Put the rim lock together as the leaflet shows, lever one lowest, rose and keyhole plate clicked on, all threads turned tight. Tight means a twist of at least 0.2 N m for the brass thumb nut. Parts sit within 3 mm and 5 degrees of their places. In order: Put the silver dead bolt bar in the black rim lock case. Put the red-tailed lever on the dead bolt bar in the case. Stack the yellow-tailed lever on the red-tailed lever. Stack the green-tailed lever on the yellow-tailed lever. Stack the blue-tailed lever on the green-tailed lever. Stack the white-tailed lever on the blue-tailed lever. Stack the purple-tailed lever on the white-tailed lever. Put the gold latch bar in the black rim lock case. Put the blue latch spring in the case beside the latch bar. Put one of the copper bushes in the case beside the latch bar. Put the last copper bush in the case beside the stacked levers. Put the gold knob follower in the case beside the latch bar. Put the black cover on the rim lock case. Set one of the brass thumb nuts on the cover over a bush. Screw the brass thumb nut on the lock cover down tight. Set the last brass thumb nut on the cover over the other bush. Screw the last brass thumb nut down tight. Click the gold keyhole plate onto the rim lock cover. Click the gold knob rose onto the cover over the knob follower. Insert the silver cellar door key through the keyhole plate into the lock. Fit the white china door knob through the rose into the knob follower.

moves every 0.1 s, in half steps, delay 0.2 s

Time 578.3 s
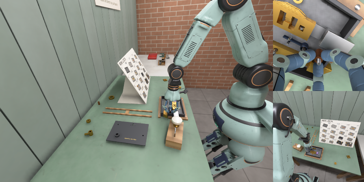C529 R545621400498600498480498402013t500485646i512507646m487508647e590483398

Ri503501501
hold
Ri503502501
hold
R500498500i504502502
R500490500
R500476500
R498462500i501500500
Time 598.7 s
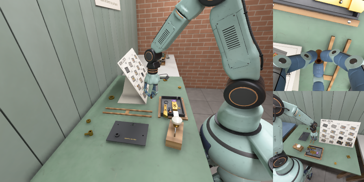C529 R524601421498600501446499416008t500489646i510506646m488507646e568477376

R612490540500536500500
R610492541500534500500
R608494537500532498500
R592502530500528498500
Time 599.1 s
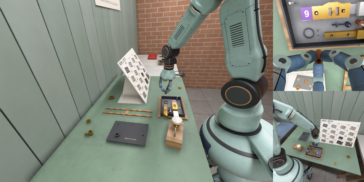C529 R546600428497600501428498431008t500489646i510506646m488507646e576475375

R570514524500522498500
R544532517502516498500
R525546511502508498500
R509544504
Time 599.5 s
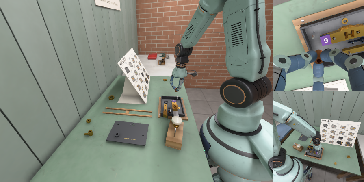C529 R565603434497600501415498447008t500489646i510506646m488507646e581474378

R502532502
R500516500
hold
hold
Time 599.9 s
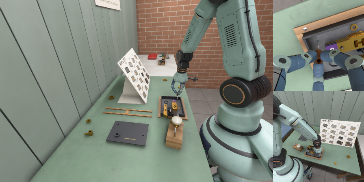C529 R566610434498600501415499448008t500489646i510506646m488507646e578476384

hold
R502508502
R502514502
R502514502
R500514502
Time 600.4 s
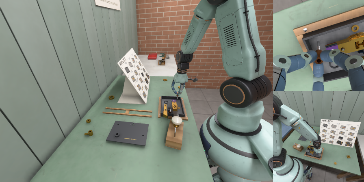C529 R566611434498600501415499448008t500489646i510506646m488507646e578477386

R500520500
R500524500
R500526500500502500500
R500526500
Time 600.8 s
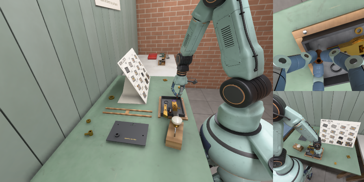C529 R566615435498600501415499448008t500489646i510506646m488507646e577478388

R500524500500500500500
R500520500
R500512500
hold
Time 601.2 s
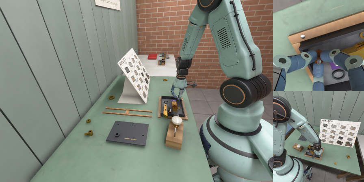C529 R566620435498600501414499448008t500489646i510506646m488507646e575481393

hold
hold
Rt500503499i495498498m506497498
Rt500501500i499500500m501500500
Rt500498500i502501500m498501500
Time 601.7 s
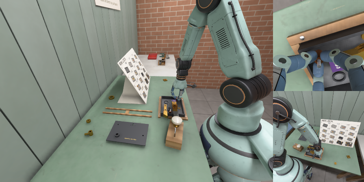C529 R566621435498600501414499448009t500489646i510506646m488507646e574482394

Rt500497499i502501499m498501499
Ri502501499
Rt500499500
Rt500498501i502501501m500500501
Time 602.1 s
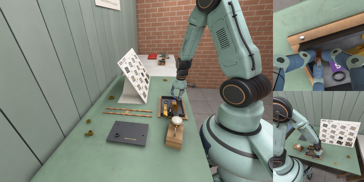C529 R566621435498600501414499448013t500486645i512507646m486508646e574482394

Rt500498501
hold
Ri501500500
Rt500498500
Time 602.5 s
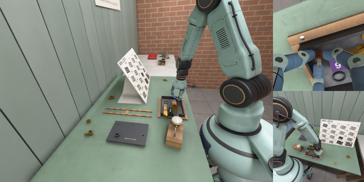C529 R566621435498600501414499448016t500484646i514508646m485508646e575482394

R500492500
R500480500
R498460498t500492501i506504500m494504500
R493440497500498500500
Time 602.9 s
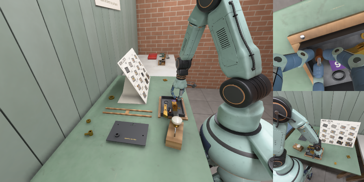C529 R566620435498600501414499448017t500483646i514508646m486508646e575481394

R480438490500492500500t500495500
R461454479498484500500
R438474468498474498500
R414490458500466498500
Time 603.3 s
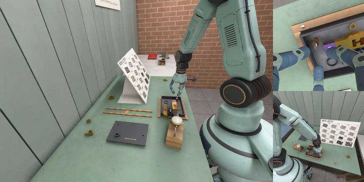C529 R562608432498600501418499443031t500476646i520512646m480512646e578476381

R400498449500460500500
R393500446500458500500
R391500445500456500500
R389500445498456502500
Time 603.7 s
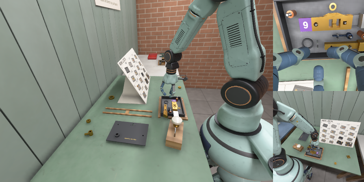C529 R545606423499600501434500425032t500476646i520512646m480512647e575476377

R388500443498456502500
R389500445498456502500
R389500445498456500500
R386500444498454500500
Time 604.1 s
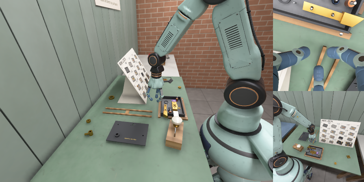C529 R521606412499600501462501408032t500476646i520512646m480512647e567478375

R390502443498456502500
R390502443498456502500
R388502443500456500500
R387502446500456500500
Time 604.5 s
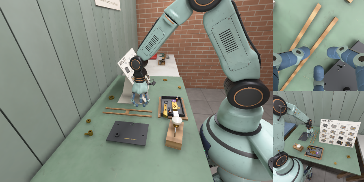C529 R494606398500600501499501400032t500476646i520512646m480512647e552484372

R389500445498456502500
R388500443498454502500
R391500445498456500500
R391502445498456500500
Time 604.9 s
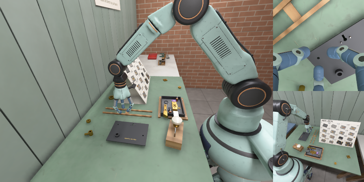C529 R469606386500600501532501405032t500476646i520512646m480512647e539494369

R391502445498456502500
R391502445498456502500
R400504449500460502500
R416510458500468502500
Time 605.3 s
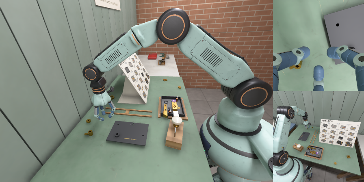C529 R445605374501600500561500421032t500476646i520512646m480512647e524509364

R436524468498474502500
R460542482498484500500
R478546492500492502500
R491540498
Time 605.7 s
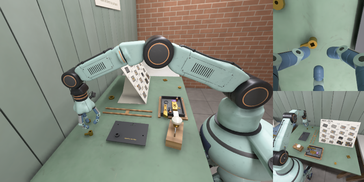C529 R431610367501600500575499434032t500476646i520512646m480512647e515527361

R500524500
R500510500
R500502500
hold
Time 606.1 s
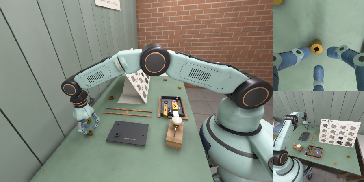C529 R430616366500600500576500435032t500476646i520512646m480512647e513530361

hold
R499508504498502500500
R497518507
R497524505500502500500
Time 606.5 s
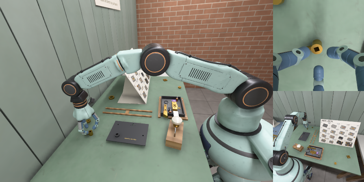C529 R430616366500600500576500435032t500476646i520512646m480512647e513530361

R496526503500502500500t500504500i497497500m504497500
R498524502
R500518502t500504500i496498500m504497500
R500510500t500504500i496498500m504498500
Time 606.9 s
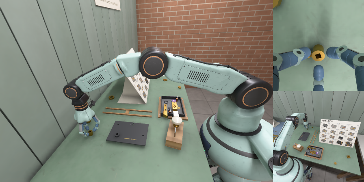C529 R429622367500600500575500434028t500478646i519511646m481511647e512533362

Rt500504500i496498500m504498500
Rt500504500i496498500m505498500
Rt500501500i498499499m503498499
Rt500505497i493496496m508495495
Rt500509495i488493493m513493492
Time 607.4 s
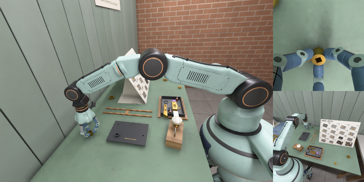C529 R429623367500600500575500434019t500482647i515509647m485509648e512534362

Rt500511495i487492493m513492492
Rt500510495i487493493
hold
hold
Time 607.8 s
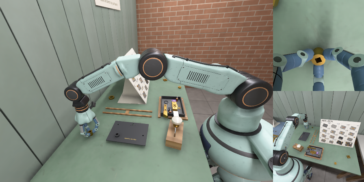C529 R429624367500600500575500434017t500483646i515508646m486508646e512534362

hold
hold
R500490500
R500480500
R502474500
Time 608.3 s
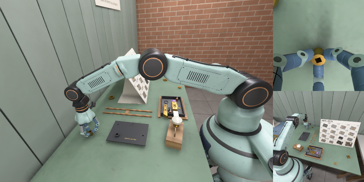C529 R429623367500600500575500434017t500483646i514508646m486508646e512534362

R502474500
R500482500
hold
hold
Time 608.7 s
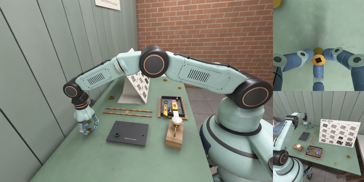C529 R430618367500600500575500434017t500483646i514508646m486508646e513531362

hold
R500486500500502500500
R505470503500506500500
R514458507500518500500
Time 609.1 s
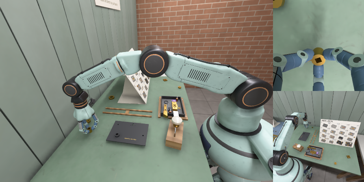C529 R430618367500600500575500434017t500483646i514508646m486508646e513531362

R526456515500532500500
R539470523500548498500
R551486528500564498500
R557496531500570500500
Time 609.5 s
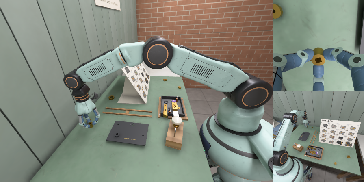C529 R435609370500600500557500418017t500483646i514508646m486508646e517521363

R560496533500572500500
R558496533500572498500
R556496533500572498500
R555498532500570498500
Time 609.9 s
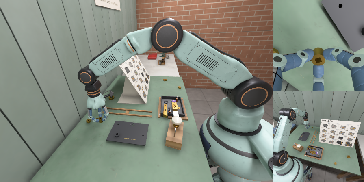C529 R446608376499600500514500401017t500483646i514508646m486508646e523511365

R558498533500570498500
R558496533500572498500
R558496533500572498500
R557498531500570498500
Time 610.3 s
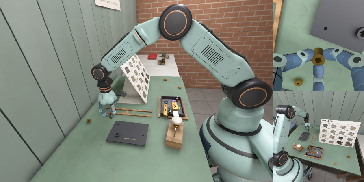C529 R458608384499600499461499408017t500483646i514508646m486508646e531502369

R558498533500572500500
R555496532500570500500
R556496533500570498500
R558498533500572498500
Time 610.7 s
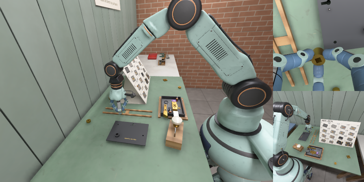C529 R472608391499600500415499447017t500483646i514508646m486508646e540493372

R558498533500572498500
R557496531500572498500
R555496532500572500500
R558498533500572498500
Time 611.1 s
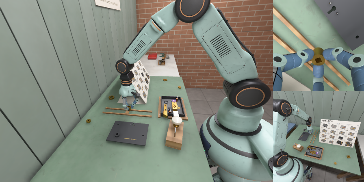C529 R483607398499600500400499491017t500483646i514508646m486508646e545490373

R558498533500570498500
R555498532500570498500
R555498532500570500500
R558498533500572500500
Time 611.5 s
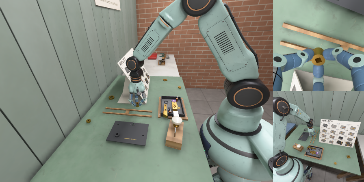C529 R496607405499600500410499544017t500483646i514508646m486508646e552485375

R560496533500572498500
R558496533500572498500
R556498533500570500500
R555498532500570500500
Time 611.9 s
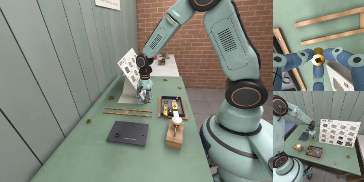C529 R509606412499600500446500584017t500483646i514508646m486508646e558482377

R557496531500572498500
R558498533500570498500
R556498533502570500500
R555498532502570500500
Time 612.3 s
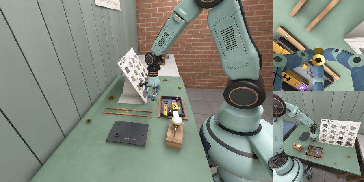C529 R521606419499600500498500600017t500483646i514508646m486508646e564480378

R557498531500570498500m511491493
R558498533500570498500
R556498533500570500500
R553504530500566500500
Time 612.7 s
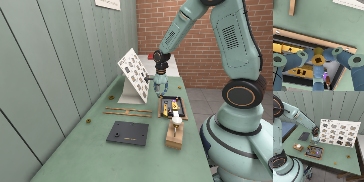C529 R534605426499600500549500587017t500483646i514508646m486507646e568478379

R546516525500558500500
R532534518500540498500
R518548511500524498500
R507546505
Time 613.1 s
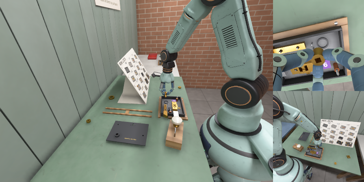C529 R544608432499600500583501556017t500483646i514508646m486507646e571478382

R502534502502502500500m513493493
R500516498
R500504498
hold
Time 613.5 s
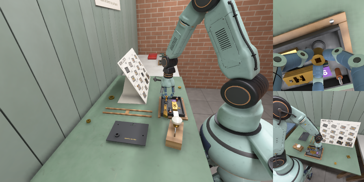C529 R546617433500600500586500550017t500483646i514508646m486507646e568482389

hold
R500506502498500500500
R502512502496500501500
R502512502
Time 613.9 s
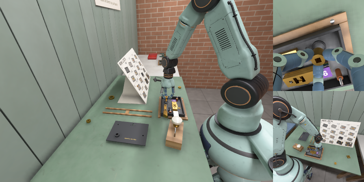C529 R546617433499600501586500550017t500483646i514508646m486507646e568482389

R502510502
R500512500
R500514500
R500514500
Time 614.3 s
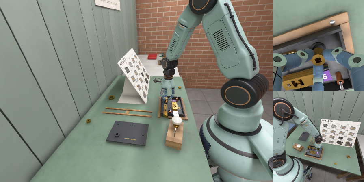C529 R546619433499600499586501550017t500483646i514508646m486507646e567483391

R500514500
hold
R500502500
hold
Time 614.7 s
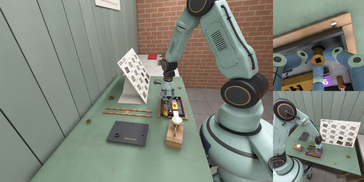C529 R546623433499600499586501550017t500483646i514508646m486507646e565485394

hold
Rt500505498i494496497m506496497
Rt500501500i499500500m501500500
Rt500498500i502501500m498501500
Rt500498500i502501500m498501500
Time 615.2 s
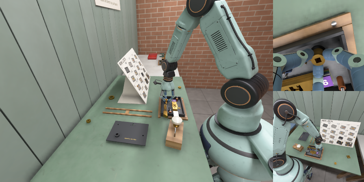C529 R546623433499600499586501550018t500482646i515508646m485508646e565485394

R502502500
hold
R500500500
hold
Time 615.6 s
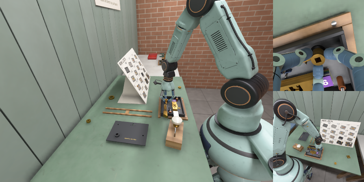C529 R546623433499600499586501550022t500480646i516509646m484509646e565485394

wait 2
R500486500i501501500m498501500
R500468500t500499500
R497448496500496500500
R492436489498490498500i501501500m499501500
